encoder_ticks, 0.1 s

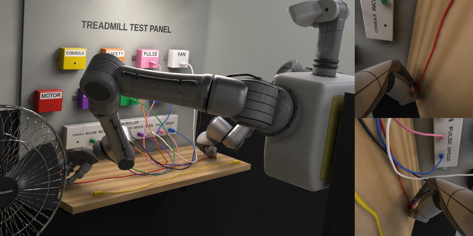R joints 83 50 -120 104 26 -78 81, 691 -316 15, 9 -70 -71, 99 12 1, 2, tips 16 38 135, 17 65 135, 7 47 81, -11 43 71. L joints 84 55 -124 103 29 -75 84, 684 387 14, 0 71 -71, -100 0 -1, 3, tips 16 -37 135, 17 -64 136, 7 -47 80, -11 -43 71. Torso joints 756. Base. Camera -646 1217 588, 70 -69 -21, -68 -72 10
2992,2617,685,3236,2348,1162,2972,2,16,38,135,17,65,135,7,47,81,-11,43,71,3007,2669,636,3222,2374,1196,2999,3,16,-37,135,17,-64,136,7,-47,80,-11,-43,71,756,0,0,2048

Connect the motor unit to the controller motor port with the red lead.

2991,2615,685,3234,2348,1164,2971,0,16,43,134,17,62,135,7,47,81,-11,44,70,3005,2668,636,3221,2374,1197,2999,0,16,-39,134,17,-62,135,7,-47,80,-11,-43,71,756,0,0,2048
